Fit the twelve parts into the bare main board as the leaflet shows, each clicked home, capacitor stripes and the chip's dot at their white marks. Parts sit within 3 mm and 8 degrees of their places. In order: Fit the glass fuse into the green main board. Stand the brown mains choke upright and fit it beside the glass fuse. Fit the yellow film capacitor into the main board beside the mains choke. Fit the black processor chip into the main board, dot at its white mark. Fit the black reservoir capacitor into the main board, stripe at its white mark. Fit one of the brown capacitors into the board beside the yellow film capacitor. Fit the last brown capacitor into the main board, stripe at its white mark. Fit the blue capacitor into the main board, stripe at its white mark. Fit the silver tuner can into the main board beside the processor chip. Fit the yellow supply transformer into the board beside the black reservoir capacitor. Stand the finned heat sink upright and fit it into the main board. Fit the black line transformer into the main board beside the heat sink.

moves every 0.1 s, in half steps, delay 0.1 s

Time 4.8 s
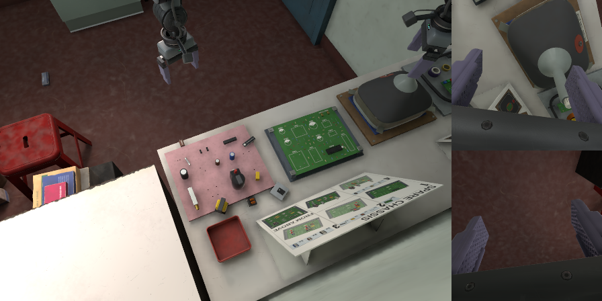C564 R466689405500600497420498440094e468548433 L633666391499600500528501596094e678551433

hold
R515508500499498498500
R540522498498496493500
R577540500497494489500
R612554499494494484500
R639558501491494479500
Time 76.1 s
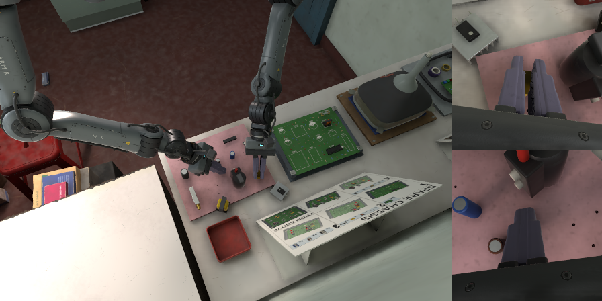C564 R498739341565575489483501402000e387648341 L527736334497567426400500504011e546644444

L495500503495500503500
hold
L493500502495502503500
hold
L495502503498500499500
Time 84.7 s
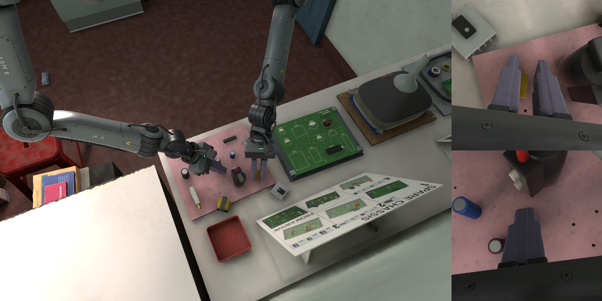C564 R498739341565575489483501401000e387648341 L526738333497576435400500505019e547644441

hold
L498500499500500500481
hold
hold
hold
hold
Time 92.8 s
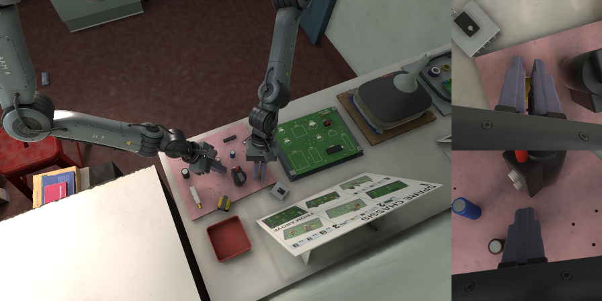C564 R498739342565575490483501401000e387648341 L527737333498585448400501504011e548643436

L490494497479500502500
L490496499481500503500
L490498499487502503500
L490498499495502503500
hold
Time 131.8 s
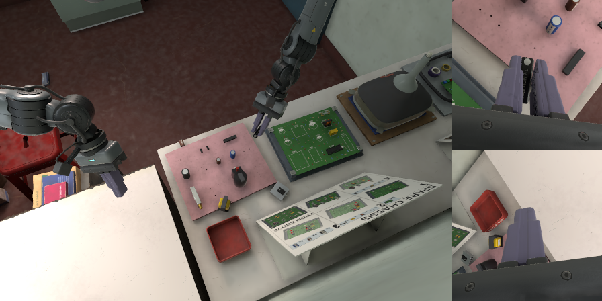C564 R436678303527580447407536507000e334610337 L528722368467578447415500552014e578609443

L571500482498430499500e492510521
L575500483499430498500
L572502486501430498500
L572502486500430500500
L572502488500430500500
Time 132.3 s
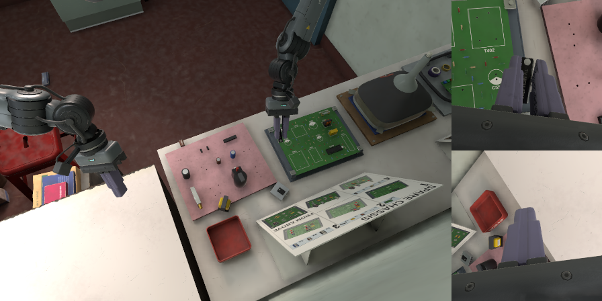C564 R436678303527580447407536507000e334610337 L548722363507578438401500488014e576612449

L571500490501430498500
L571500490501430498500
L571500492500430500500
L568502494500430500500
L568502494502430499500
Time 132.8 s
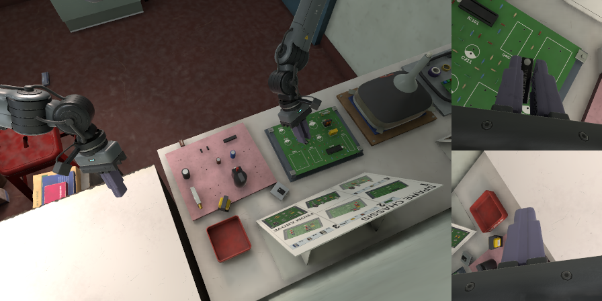C564 R436678303527580447407536507000e334610337 L568722361544578455430499429014e573619447

L564500495502430499500
L564500495500430500500
L565500497500432500500
L563500498500432500500
L559502497500432500500
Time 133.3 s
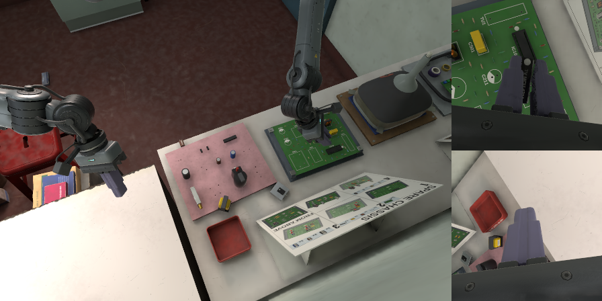C564 R436678303527580447407536507000e334610337 L586722360562578493489499401014e563631441

L552516498502438501500
L542528499502448499500
L523530498501470498500
L507528498
L501520498
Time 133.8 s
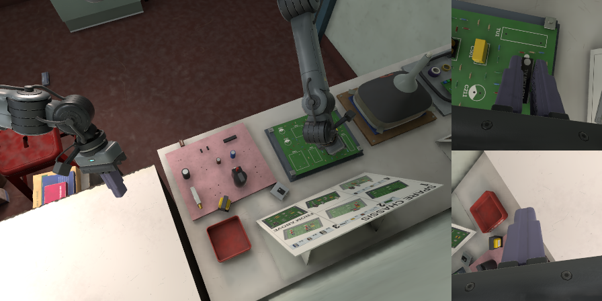C564 R436678303527580447407536507000e334610337 L597728359559578521534500406014e551639425

L501512498
L499506496
L500504500
L500502500
hold
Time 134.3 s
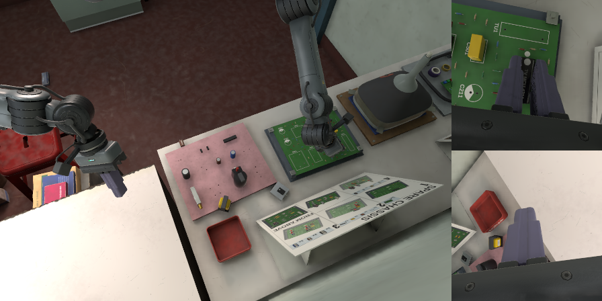C564 R436678303527580447407536507000e334610337 L597731359560578521533500406014e550639422

hold
hold
L500502500500498500500
L502504501
L502506499
L500508500
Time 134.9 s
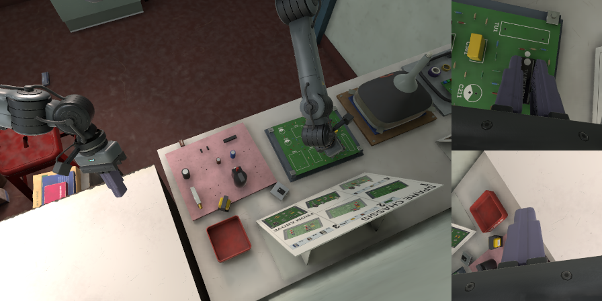C564 R436678303527580447407536507000e334610337 L597731359559578521534500406014e549639422

L498506499
L498504499
L500504500
L500502500
hold
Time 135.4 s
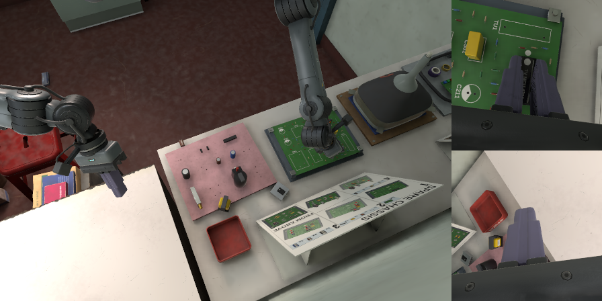C564 R436678303527580447407536507000e334610337 L597733359559578521534500406014e549639420

hold
L497506503
L496510505
L494514507
L494518509
L494520509
L494518509
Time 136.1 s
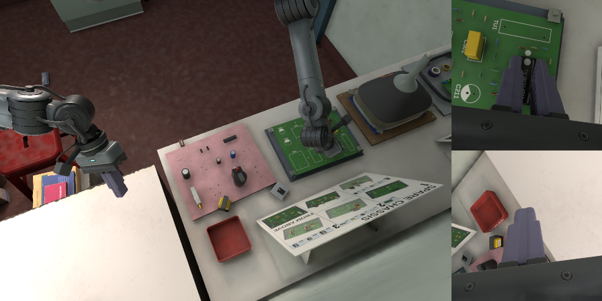C564 R436678303527580447407536507000e334610337 L597733359560577521534499406014e548639420

L495512505
L497506503
hold
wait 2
L497504503
L497502503501500502514
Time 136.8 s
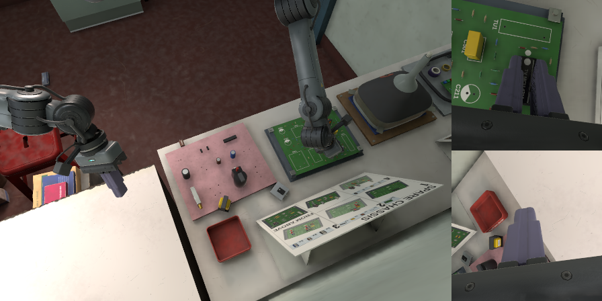C564 R436678303527580447407536507000e334610337 L597733359560577521534499406014e549639420

hold
hold
hold
hold
L498500499500500500500
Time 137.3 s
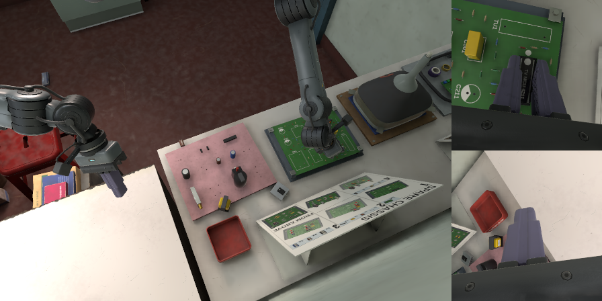C564 R436678303527580447407536507000e334610337 L597733360559578522534500406024e549639420

L501496498
L501474498
L498448501500502500500
L486428498500506500500
L466424495500514500500
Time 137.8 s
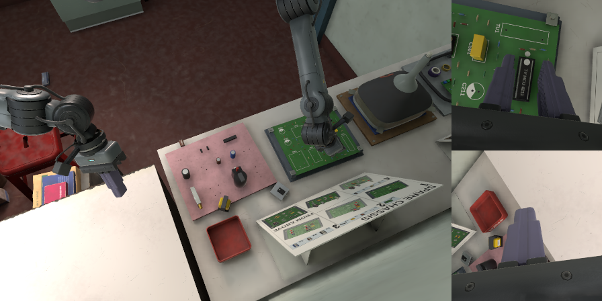C564 R436678303527580447407536507000e334610337 L597727359559578521533500406028e551639425

L435444487500526500500
L410470482502536499503
L396490478502542499500
L394498477500542500505
L394502479500542500500
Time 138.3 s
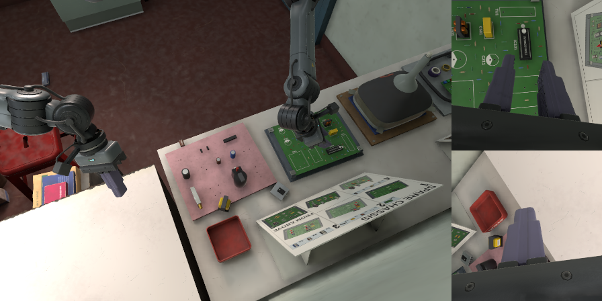C564 R435678303527580447407536507000e334610337 L577715355563577505507500400028e555637435

L394502479500542500506
L394502477499542502500
L394502477499542502500
L392500479502542501500
L392500479502542501503
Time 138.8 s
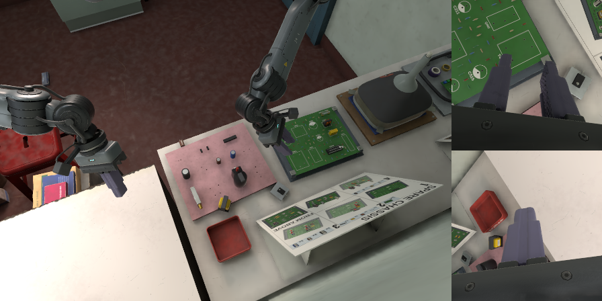C564 R436678303527580447407536507000e334610337 L548715350560577479467499406034e560632429

L391500481500542500500
L393500481500540500500
L392500479499540502500
L389500480499542502503
L391500481500542500500
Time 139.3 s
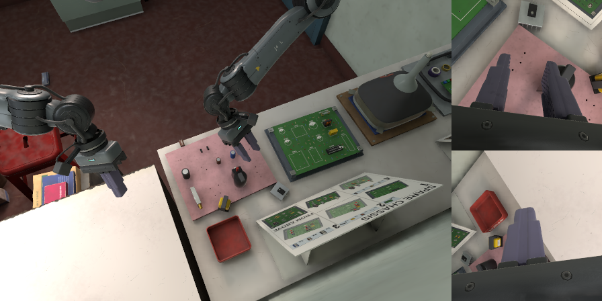C564 R436678303527580447407536507000e334610337 L518715344547577457433500426037e558628411

L391500481500542500500e462496442
L389500482502542501500e457496445
L388502484502542501504e452492441
L389504482499542502500e447490442
L393510483500540500500
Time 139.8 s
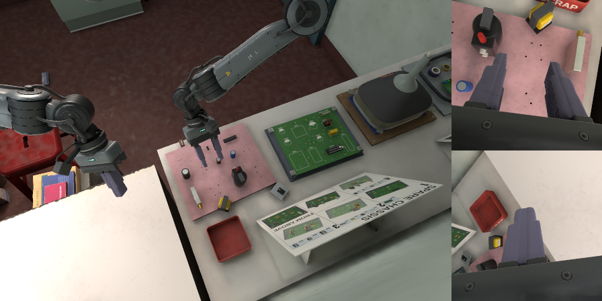C564 R436678303527580447407536507000e334610337 L487715339526577442409500459044e546625393

L414532487500532500500
L438552491499522502500
L468550497500512500500
L492536500
L502522501
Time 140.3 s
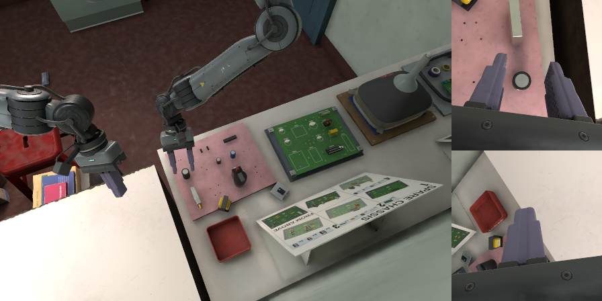C564 R435678303527580447407536507000e334610337 L466724336511577437401500484044e530626383

L500512500
L499506502
hold
hold
hold
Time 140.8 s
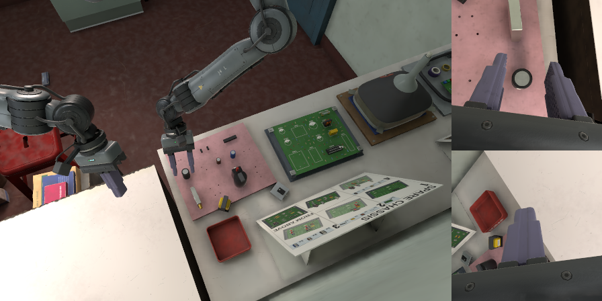C564 R436678303527580447407536507000e334610337 L466728336510577437401500484044e529627383

L501518498499502502500
L503534497
L502534499
L500528500
L498516499
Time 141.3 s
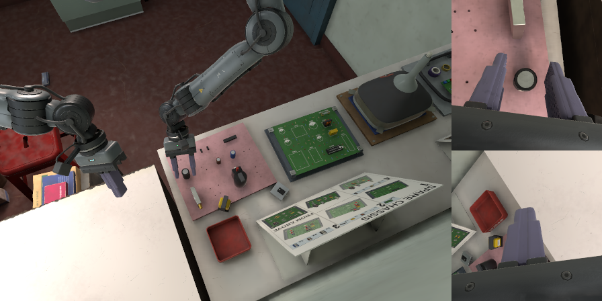C564 R436678303527580447407536507000e334610337 L467733336509577437401500485044e526628383

hold
L502500501
L502500501502500501460
L500500500502500501460
L500500500500500500460
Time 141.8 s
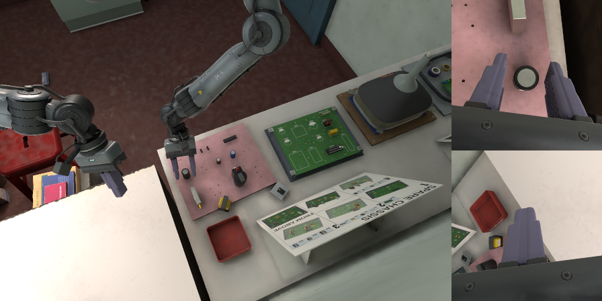C564 R436678303527580447407536507000e334610337 L467735336509577437401499485044e525629384

hold
L500500500500500500462
hold
hold
hold
hold
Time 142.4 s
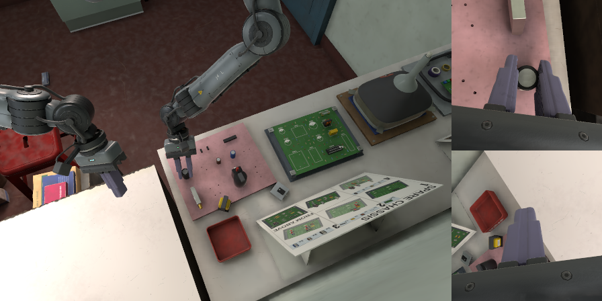C564 R436678303527580447407536507000e334610337 L467735336509577437401499485023e525629384

hold
hold
L500472500
L504444501
L525432507
L549434518
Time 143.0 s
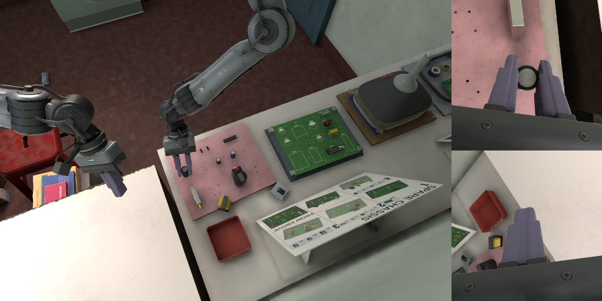C564 R435678303527580447407536507000e334610337 L467729336509577437401499485023e529627383

L575456529500502500500
L591482537
L599496539500502500500e560448502
L599500539e564464524
L599500539500502500500e577488560
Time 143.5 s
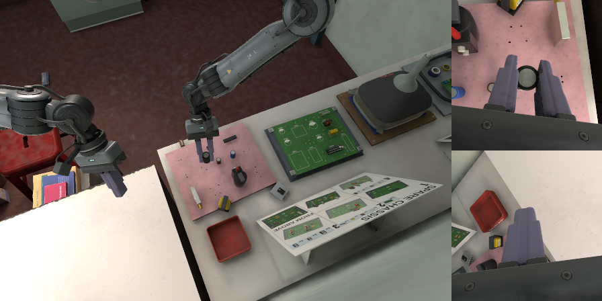C564 R436678303527580447407536507000e334610337 L488719344508577437401499486023e548613383

L599500541e582500589
L601502542498502499500e574498593
L600502538e565490588
L598500537498502499500e560484593
L597500539500504500500e555482604
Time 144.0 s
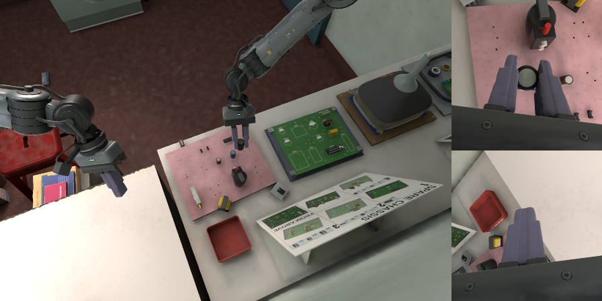C564 R436678303527580447407536507000e334610337 L515719355507577437401499488023e568610405

L599500539e548482613
L599500539e537482614
L597500539500502500500e526480611
L599502539e517480604
L601500540500502500500e509480596
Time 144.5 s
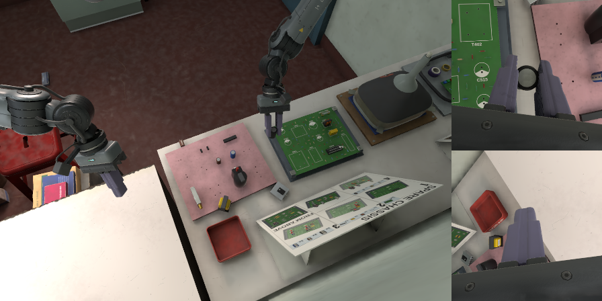C564 R436678303527580447407536507000e334610337 L543719366506577437400500490023e580605435

L599498539e504480586
L599500539500502500500e501480566
L597504539
L588514534500502500500
L573526528
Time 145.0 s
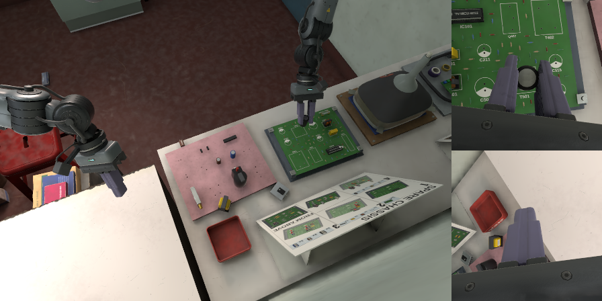C564 R436678303527580447407536507000e334610337 L570720377505577437400499492023e581599455

L541532515
L514530504
L500522500
L500512500
L500506500
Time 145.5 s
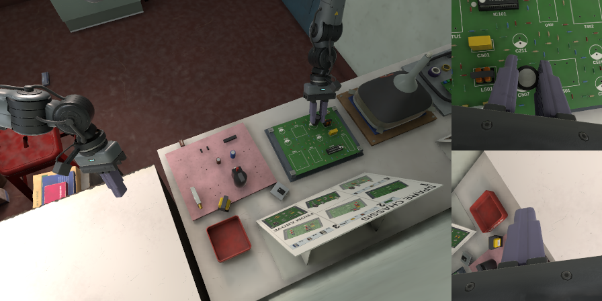C564 R435678303527580447407536507000e334610337 L580727381504577437400499493023e580603454

hold
L500502500
hold
L500500500
hold
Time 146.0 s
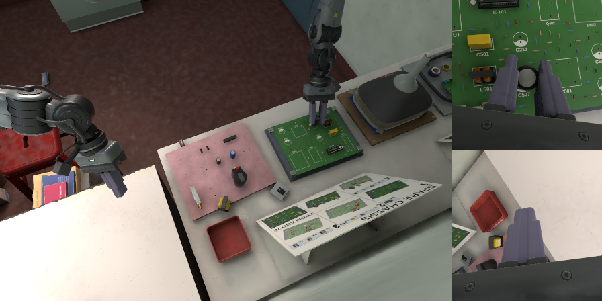C564 R436678303527580447407536507000e334610337 L580728381504577437400499493023e580604453

hold
L500500500
L500502500
L500506500
L500508500
L498510499
L500510500
hold
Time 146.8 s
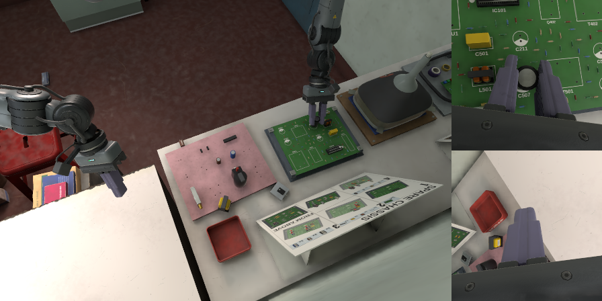C564 R436678303527580447407536507000e334610337 L580729381504577437400499493023e579605453

L499506502500500500500
hold
hold
L498508501502496501500
L495510503500490500500
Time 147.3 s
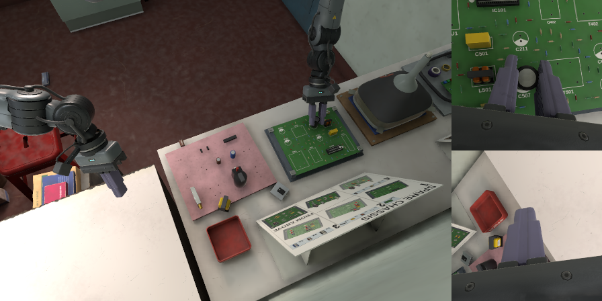C564 R436678303527580447407536507000e334610337 L580729381504577436400499493023e579605453

L495510503500488500500
L495508503502492501500
L495508503502504501500
L493508502502514501500
L493508502502516501500
